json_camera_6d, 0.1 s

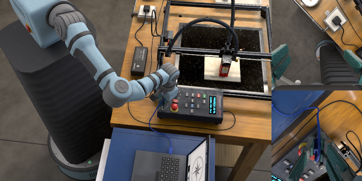R 123 59 1436, -2 55 84, -65 -64 41, 11. L -61 -628 1725, 5 57 82, 59 64 -48, 120. Camera 2184, -5 -57 -82
{"right": {"position": [0.123, 0.059, 1.436], "rotation": [-0.763, 0.535, -0.363, -0.646, -0.645, 0.409], "gripper": 0.011}, "left": {"position": [-0.061, -0.628, 1.725], "rotation": [0.802, -0.512, 0.307, 0.595, 0.645, -0.480], "gripper": 0.120}}

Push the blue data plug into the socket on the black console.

{"right": {"position": [0.123, 0.060, 1.437], "rotation": [-0.433, 0.753, -0.495, -0.901, -0.385, 0.202], "gripper": 0.000}, "left": {"position": [-0.061, -0.628, 1.725], "rotation": [0.802, -0.512, 0.307, 0.595, 0.645, -0.480], "gripper": 0.120}}
